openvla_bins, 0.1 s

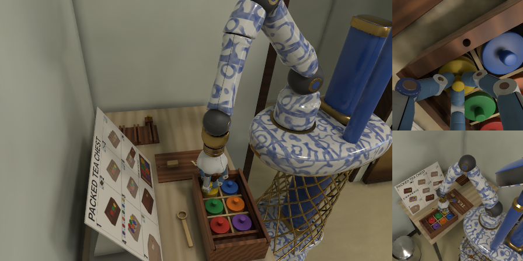R 43 173 913, -4 78 62, 65 50 -58, 10, tips 0 -13 146, 12 7 146, -10 6 145. Base. Camera 759, 5 -79 -60

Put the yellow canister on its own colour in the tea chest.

128 128 128 128 128 128 0 128 124 130 133 131 130 123 130 130 128 128 128
